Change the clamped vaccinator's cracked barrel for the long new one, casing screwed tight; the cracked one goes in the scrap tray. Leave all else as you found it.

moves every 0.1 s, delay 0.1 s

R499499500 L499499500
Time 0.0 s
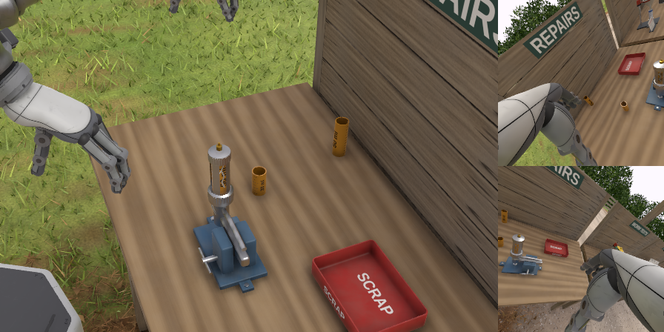C541 R442660434500600500599500484104t509490633i525612635m507613635r489613631e373655379 L477671571500600500401500516104t509510633i525388635m506387635r489387631e418669642

B503497501
B510491504
B521483508
B531474511
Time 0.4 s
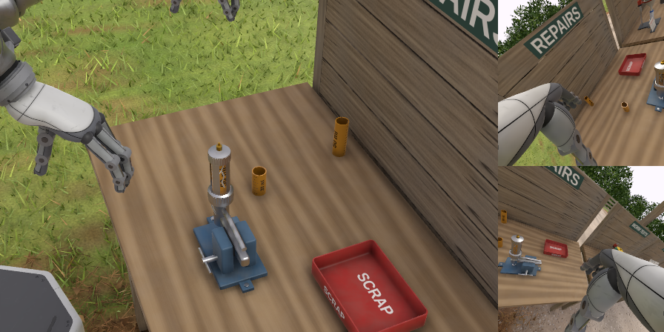C541 R446659432500600499599500485104t509490633i525612635m507613635r489613631e379655375 L479671570500600500401500515104t509510633i525388635m506387635r489387631e420669639

B539467513
B544463515
B547461517
B547461517
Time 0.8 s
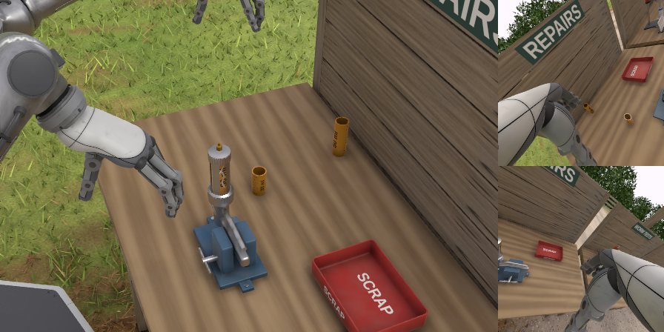C541 R467660418500600500599500489104t509490633i525612635m507613635r489613631e401655360 L494671558500600500401500511104t509510633i525388635m506387635r489387631e431669625

B544462516
B540466514
B534472512
B525480508
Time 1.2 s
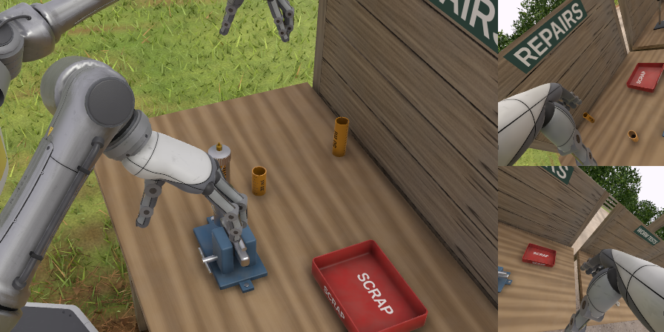C541 R487661407500600500600500494104t509490633i525612635m507613635r489613631e423655347 L508671548500600500400500506104t509510633i525388635m506387635r489387631e441669613

B514488505
hold
hold
hold
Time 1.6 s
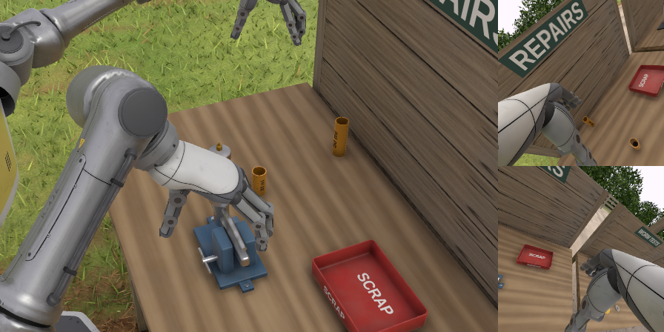C541 R490660406500600500600500495104t509490633i525612635m507613635r489613631e427655344 L510671547500600500400500505104t509510633i525388635m506387635r489387631e443669611

hold
hold
hold
hold
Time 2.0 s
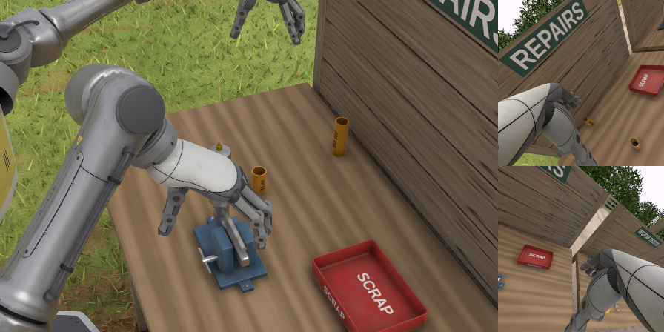C541 R491660406500600500600500495104t509490633i525612635m507613635r489613631e427655344 L510671547500600500400500505104t509510633i525388635m506387635r489387631e443669611

hold
hold
Lr500505501
R500500500 Lr499529498
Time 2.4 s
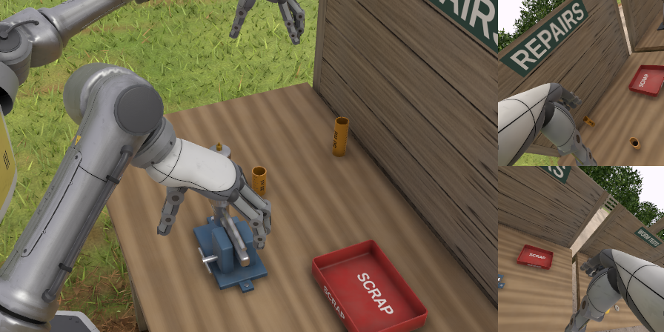C541 R490660406500600500600500495104t509490633i525612635m507613635r489613631e427655344 L510671547500600500400500505104t509510633i525388635m506387635r489388632e443669611

Li501500500r499563474
Lr500560447
Lr506533450
Lr502507469
